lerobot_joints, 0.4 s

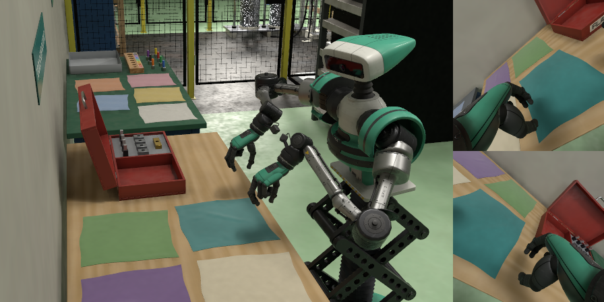R joints 89 58 -84 137 -131 85 -100, 424 -123 119, 0 0 -100, 100 0 0, 40, tips 15 19 124, 24 74 126, 6 74 125, -10 40 66, -21 39 60. L joints 44 42 -40 138 31 -105 58, 421 122 117, 0 -1 -100, -100 0 0, 32, tips 15 -24 124, 24 -70 125, 7 -71 125, -10 -40 66, -22 -39 60. Torso joints 229. Base. Camera 937 1522 951, -24 -88 -41, -97 26 2
{"right_j1.pos": 89.4, "right_j2.pos": 58.3, "right_j3.pos": -84.0, "right_j4.pos": 137.4, "right_j5.pos": -130.5, "right_j6.pos": 85.2, "right_j7.pos": -100.5, "right_grip.pos": 41, "right_thumb_x.pos": 14.8, "right_thumb_y.pos": 19.3, "right_thumb_z.pos": 124.0, "right_index_x.pos": 23.7, "right_index_y.pos": 74.3, "right_index_z.pos": 125.5, "right_middle_x.pos": 6.0, "right_middle_y.pos": 73.8, "right_middle_z.pos": 125.3, "right_ring_x.pos": -9.8, "right_ring_y.pos": 40.1, "right_ring_z.pos": 66.3, "right_little_x.pos": -21.5, "right_little_y.pos": 39.0, "right_little_z.pos": 59.7, "left_j1.pos": 43.8, "left_j2.pos": 41.7, "left_j3.pos": -39.9, "left_j4.pos": 138.0, "left_j5.pos": 30.9, "left_j6.pos": -104.7, "left_j7.pos": 57.7, "left_grip.pos": 33, "left_thumb_x.pos": 15.2, "left_thumb_y.pos": -23.7, "left_thumb_z.pos": 124.4, "left_index_x.pos": 23.8, "left_index_y.pos": -70.4, "left_index_z.pos": 125.2, "left_middle_x.pos": 6.6, "left_middle_y.pos": -70.6, "left_middle_z.pos": 125.1, "left_ring_x.pos": -10.0, "left_ring_y.pos": -40.1, "left_ring_z.pos": 65.9, "left_little_x.pos": -21.6, "left_little_y.pos": -39.4, "left_little_z.pos": 59.5, "t1.pos": 229.2, "forward.pos": 0.0, "left.pos": 0.0, "turn_left.pos": 0.0}

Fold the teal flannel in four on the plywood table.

{"right_j1.pos": 89.3, "right_j2.pos": 58.6, "right_j3.pos": -84.0, "right_j4.pos": 137.4, "right_j5.pos": -130.5, "right_j6.pos": 84.9, "right_j7.pos": -100.7, "right_grip.pos": 42, "right_thumb_x.pos": 14.8, "right_thumb_y.pos": 18.6, "right_thumb_z.pos": 124.3, "right_index_x.pos": 23.7, "right_index_y.pos": 73.9, "right_index_z.pos": 125.6, "right_middle_x.pos": 5.9, "right_middle_y.pos": 74.0, "right_middle_z.pos": 125.4, "right_ring_x.pos": -10.3, "right_ring_y.pos": 40.4, "right_ring_z.pos": 66.1, "right_little_x.pos": -20.9, "right_little_y.pos": 39.0, "right_little_z.pos": 58.9, "left_j1.pos": 44.0, "left_j2.pos": 41.4, "left_j3.pos": -40.2, "left_j4.pos": 137.8, "left_j5.pos": 30.7, "left_j6.pos": -104.9, "left_j7.pos": 57.6, "left_grip.pos": 33, "left_thumb_x.pos": 15.1, "left_thumb_y.pos": -23.9, "left_thumb_z.pos": 124.4, "left_index_x.pos": 23.7, "left_index_y.pos": -71.0, "left_index_z.pos": 125.2, "left_middle_x.pos": 6.6, "left_middle_y.pos": -70.6, "left_middle_z.pos": 125.1, "left_ring_x.pos": -10.0, "left_ring_y.pos": -40.1, "left_ring_z.pos": 65.7, "left_little_x.pos": -21.4, "left_little_y.pos": -39.5, "left_little_z.pos": 59.5, "t1.pos": 229.2, "forward.pos": -7.3, "left.pos": 41.5, "turn_left.pos": 0.2}
